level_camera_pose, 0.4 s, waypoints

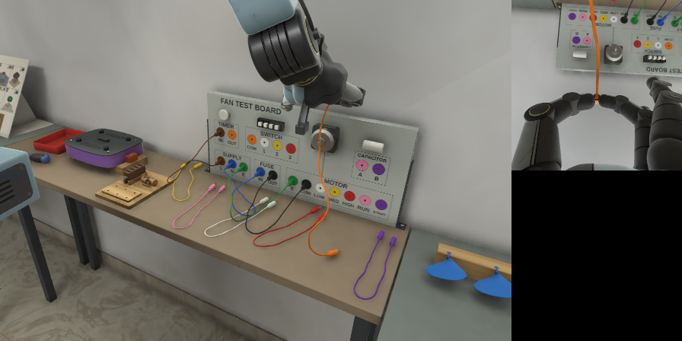R 163 210 755, 44 48 76, -87 1 49, 5, tips 0 -15 158, 30 94 177, 0 13 161, -30 95 176. Camera 601, 1 45 89, 100 -2 0
R541553439544548576413501549005t500500500i500500500m500500500r500500500

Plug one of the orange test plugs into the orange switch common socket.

R529575443533565569414491550000t500520487m500468476
